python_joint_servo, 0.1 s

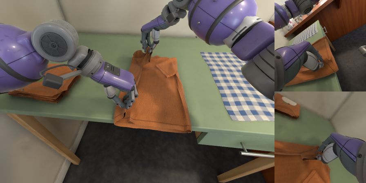R joints 123 11 -67 48 88 -68 -25, 702 8 894, 2 3 -100, 53 85 3, 1, tips 16 41 122, 21 57 125, 4 57 124, -13 53 122. L joints 109 54 -67 123 96 -65 -15, 434 72 852, 1 -4 -100, -17 99 -4, 0, tips 16 -43 122, 21 -57 125, 4 -54 124, -13 -52 122. Torso joints 263. Base. Head 6 46. Camera 208 8 1146, 69 7 -72, 10 -100 0
right.servo_j([2.149, 0.196, -1.174, 0.835, 1.541, -1.190, -0.441])
right.gripper.move(0.001)
right.move_thumb(0.016, 0.041, 0.122)
right.move_index(0.021, 0.057, 0.125)
right.move_middle(0.004, 0.057, 0.124)
right.move_ring(-0.013, 0.053, 0.122)
left.servo_j([1.899, 0.949, -1.163, 2.153, 1.675, -1.135, -0.261])
left.gripper.move(0.000)
left.move_thumb(0.016, -0.043, 0.122)
left.move_index(0.021, -0.057, 0.125)
left.move_middle(0.004, -0.054, 0.124)
left.move_ring(-0.013, -0.052, 0.122)
torso.move(0.263)
base.move(0.000, 0.000, 0.000)
head.move(0.100, 0.800)

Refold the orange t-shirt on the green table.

right.servo_j([2.131, 0.233, -1.174, 0.874, 1.538, -1.198, -0.440])
right.gripper.move(0.000)
right.move_thumb(0.016, 0.049, 0.119)
right.move_index(0.021, 0.051, 0.123)
right.move_middle(0.004, 0.055, 0.123)
left.servo_j([1.905, 0.940, -1.181, 2.151, 1.666, -1.123, -0.254])
left.move_thumb(0.016, -0.051, 0.119)
left.move_index(0.020, -0.049, 0.122)
left.move_middle(0.004, -0.052, 0.123)
head.move(0.097, 0.800)
